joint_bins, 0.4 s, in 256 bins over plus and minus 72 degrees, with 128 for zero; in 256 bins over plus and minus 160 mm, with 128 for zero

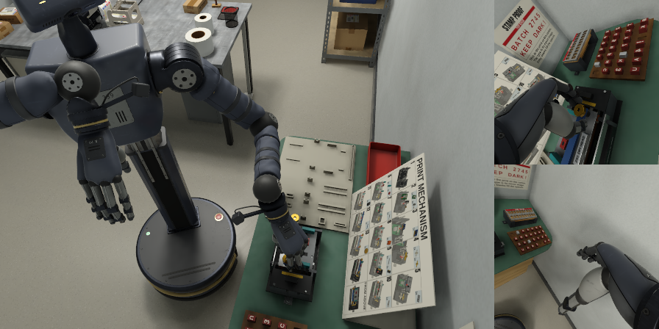R joints 120 8 -84 103 85 -96 95, 435 73 476, 0 0 -100, 100 0 0, 96, tips 15 -12 123, 21 106 124, 4 106 125, -13 107 122, -28 104 102. L joints 2 39 -1 111 20 -74 32, 505 391 116, 4 2 -100, -95 -31 -5, 33, tips 15 -23 124, 24 -71 126, 7 -71 125, -10 -40 66, -21 -39 59. Torso joints 832. Base. Camera 861 270 1020, -61 7 -79, 22 97 -8

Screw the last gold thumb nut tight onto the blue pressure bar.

128 128 128 128 128 128 128 255 128 128 128 128 128 128 128 128 128 128 128 128 128 128 128 131 123 127 128 117 120 138 57 128 125 128 128 135 128 128 133 128 128 128 128 128 128 128 128 128 128 128
